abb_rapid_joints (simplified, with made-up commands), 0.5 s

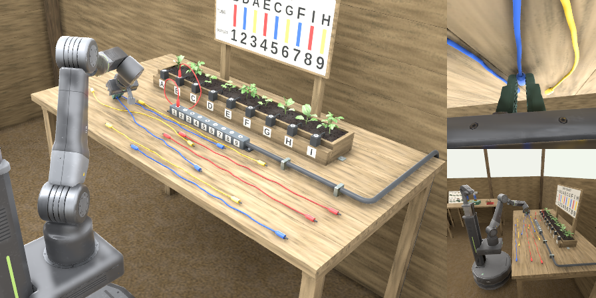R joints -37 35 68 39 48 119, 553 433 20, 15 69 -71, -98 21 0, 11. Torso joints 187. Base. Camera -504 -1163 866, 63 59 -50, 70 -71 4
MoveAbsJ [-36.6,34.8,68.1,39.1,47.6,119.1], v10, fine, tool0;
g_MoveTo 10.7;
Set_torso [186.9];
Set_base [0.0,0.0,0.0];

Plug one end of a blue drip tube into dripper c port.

MoveAbsJ [-35.6,33.7,58.0,25.9,61.9,115.3], v150, fine, tool0;
g_MoveTo 0.4;
Set_base [0.0,-0.1,0.0];
